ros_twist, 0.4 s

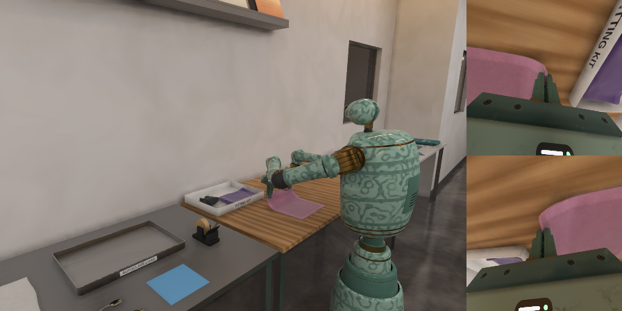R 583 -122 79, 12 24 -96, -99 1 -13, 3. L 573 108 78, 13 0 -99, 99 -1 13, 4. Base. Camera -444 1450 706, 68 -70 -22, -71 -70 -1

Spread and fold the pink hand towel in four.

right_twist: {linear: {x: -0.106, y: 0.002, z: 0.074}, angular: {x: -0.03, y: -0.26, z: -0.01}}
right_gripper: {position: 0.000}
left_twist: {linear: {x: -0.098, y: 0.001, z: 0.071}, angular: {x: 0.01, y: -0.26, z: 0.00}}
left_gripper: {position: 0.006}
cmd_vel: {linear: {x: 0.000, y: 0.000}, angular: {z: 0.000}}
